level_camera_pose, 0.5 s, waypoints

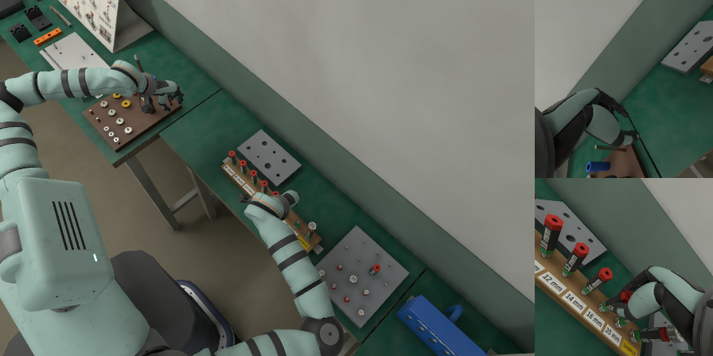R 51 956 391, 0 100 1, 73 -1 69, 4, tips 14 28 104, 14 51 105, 5 38 53. L -286 885 700, 0 100 0, -73 0 -68, 17, tips 13 -19 104, 13 -60 106, 5 -37 62. Base. Camera 1836, 0 89 45, 100 0 0
R513739348500600501573499569004t500500500i500500500m500500500 L428721425500600500427500432017t500500500i500500500m500500500 B500500500

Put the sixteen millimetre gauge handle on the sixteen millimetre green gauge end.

R513736348500600501573499569000t502523491i503478490m500500501 L429721425500600500427500432017i500501500
